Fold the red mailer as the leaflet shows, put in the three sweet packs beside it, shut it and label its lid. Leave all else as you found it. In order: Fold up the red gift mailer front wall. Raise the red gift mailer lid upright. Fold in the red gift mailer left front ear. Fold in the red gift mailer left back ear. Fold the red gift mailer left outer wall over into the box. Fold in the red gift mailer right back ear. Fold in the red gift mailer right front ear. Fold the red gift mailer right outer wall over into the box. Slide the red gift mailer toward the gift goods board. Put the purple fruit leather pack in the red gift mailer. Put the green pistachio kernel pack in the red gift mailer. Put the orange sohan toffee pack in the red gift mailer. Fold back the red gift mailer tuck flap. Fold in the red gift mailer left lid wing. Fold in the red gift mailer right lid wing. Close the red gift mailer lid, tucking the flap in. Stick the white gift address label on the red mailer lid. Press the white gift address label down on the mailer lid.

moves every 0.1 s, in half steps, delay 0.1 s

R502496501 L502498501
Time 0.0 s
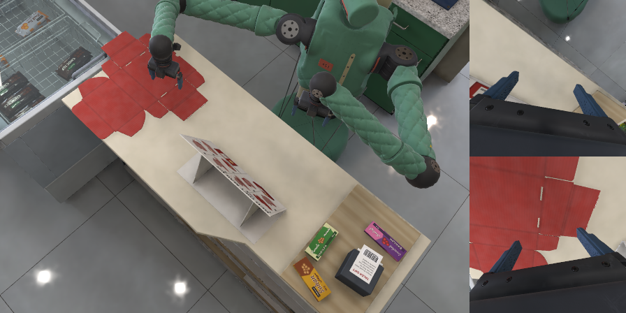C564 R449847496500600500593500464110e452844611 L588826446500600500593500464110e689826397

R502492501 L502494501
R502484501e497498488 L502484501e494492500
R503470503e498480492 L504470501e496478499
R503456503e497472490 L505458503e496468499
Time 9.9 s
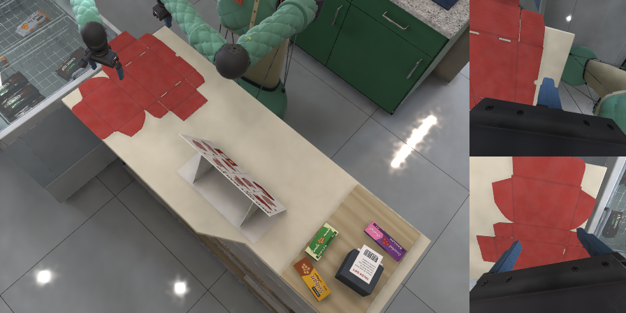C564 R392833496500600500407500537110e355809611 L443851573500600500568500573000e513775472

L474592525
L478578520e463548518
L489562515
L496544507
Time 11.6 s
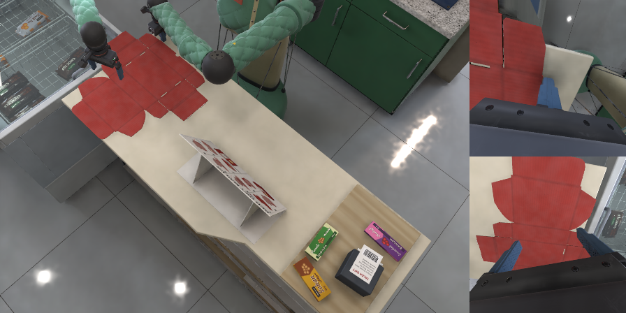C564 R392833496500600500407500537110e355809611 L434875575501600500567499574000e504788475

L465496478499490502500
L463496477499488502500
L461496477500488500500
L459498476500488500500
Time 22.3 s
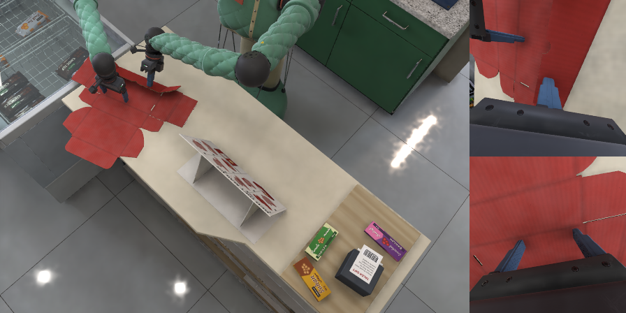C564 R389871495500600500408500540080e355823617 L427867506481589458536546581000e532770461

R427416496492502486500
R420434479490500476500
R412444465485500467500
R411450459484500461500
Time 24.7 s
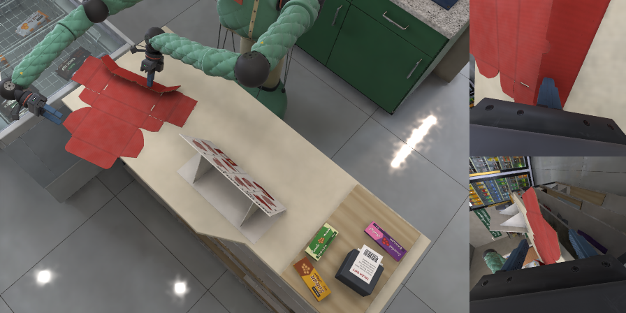C564 R341869461583542463462591517080e365835588 L427867506481589458536546581000e532769461

Re505470472
Re507470469
Re508472469
Re510476468
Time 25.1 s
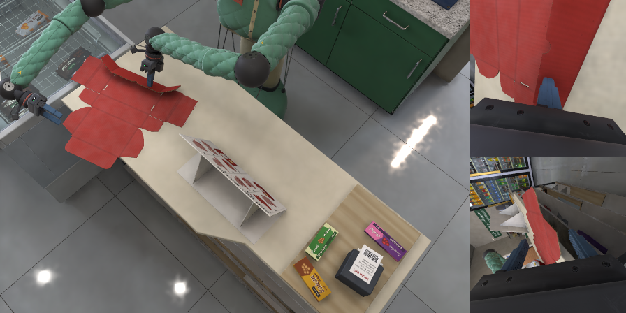C564 R341869461583542463462591517080e363827588 L427867506481589458536546581000e532769461

Re512476466
Re511476464
Re513474463
Re515476461
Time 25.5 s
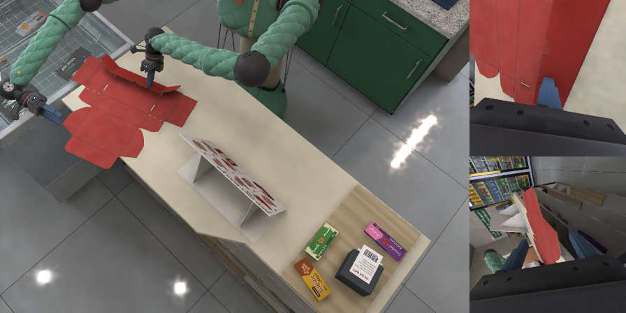C564 R341869461583542463462591517080e363819587 L427867506481589458536546581000e532769461

Re515482463
Re517486461
hold
hold
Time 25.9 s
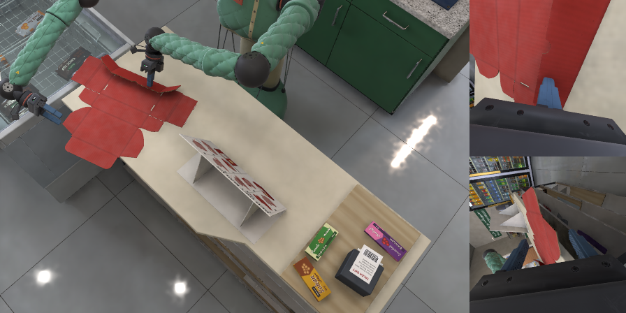C564 R341868461583542463462591517080e363812585 L427867506481589458536546581000e532769461

hold
hold
hold
R523504494e513512472
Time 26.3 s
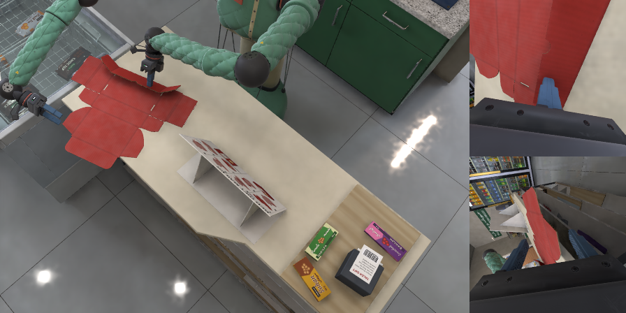C564 R341868461583542463462591517080e363812585 L427867506481589458536546581000e532769461

R545512484e512514474
R564516475e512516474
R569520472
R556514477
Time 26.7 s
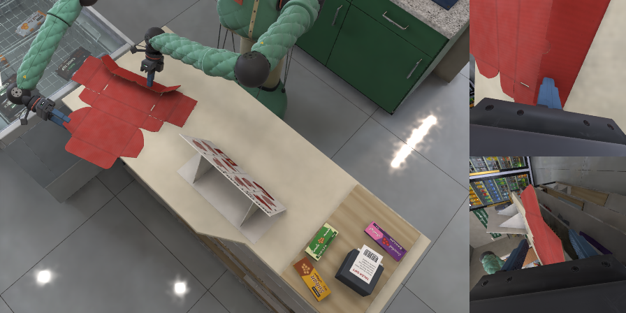C564 R351872456583542463462591517080e363812585 L427867506481589458536546581000e532769461

R536508487
R515500496
hold
hold
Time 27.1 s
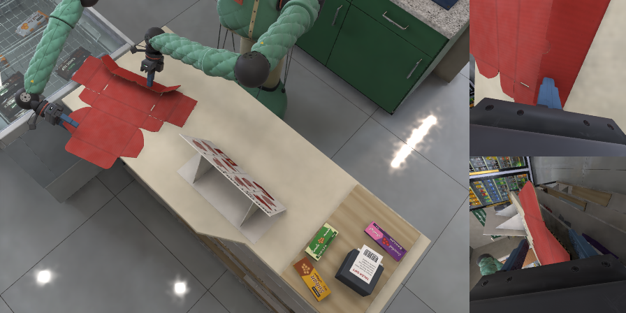C564 R357874454583542463462591517080e363812585 L427867506481589458536546581000e532769461

R504496501500500500460
R504496501500500500460
R502496501500500500460
R502496501500500500460
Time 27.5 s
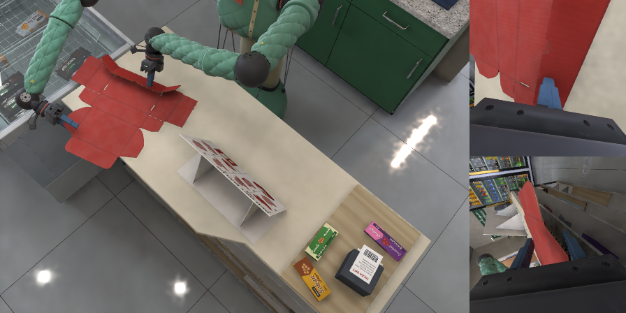C564 R357874454583542463462591517040e363812585 L427867506481589458536546581000e532769461

R504496501500500500460
hold
hold
hold
hold
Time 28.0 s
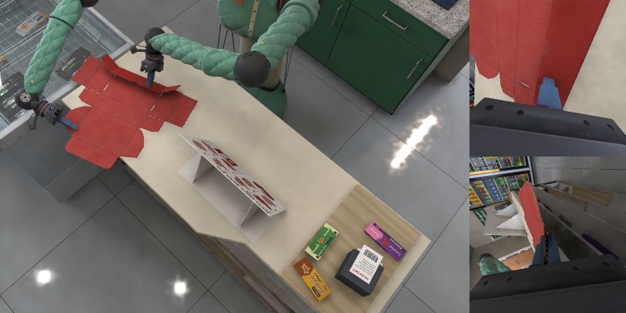C564 R357874454583542463462591517003e363812585 L427867506481589458536546581000e532769461

hold
R505480503491500506500
R505460505480500511500
R507436511467502517500
R511418518456502520500e478478557
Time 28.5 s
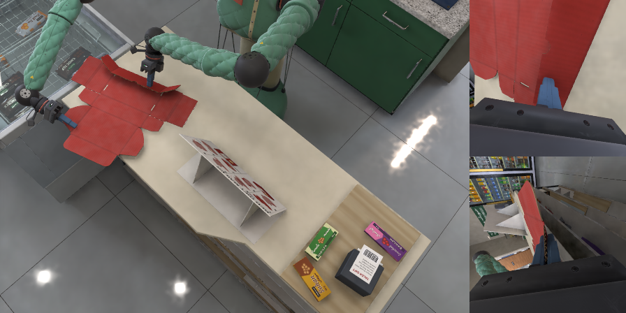C564 R357867454580542457455589504003e360809593 L428867506481589458536546581000e532769461

R515408525450500521500e477482572
R519412532450500521500
R521418540452498521500
R524416545449498519500
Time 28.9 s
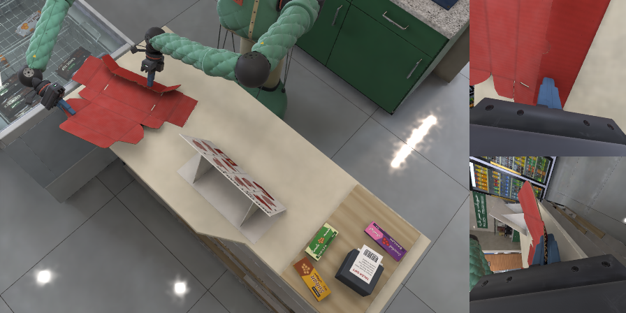C564 R360849461573535441441575471003e355806613 L428867506481589458536546581000e533770461

R526426553449494517500
R530430558448488514500e494524566
R532434568445482510500e496532557
R536442573443476511500e499538546 Le490514501
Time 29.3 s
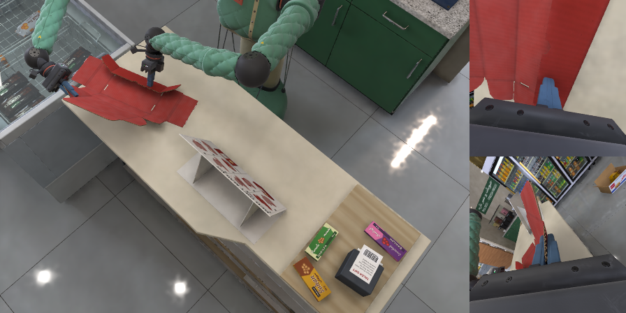C564 R366834473574518436437550441003e353810632 L428867506481589458536546581000e533770461

R537454577443472511500e501536537
R540458583444468515500e502526531
R541472585447470518500e502532524
R540478583449472519500e503522526
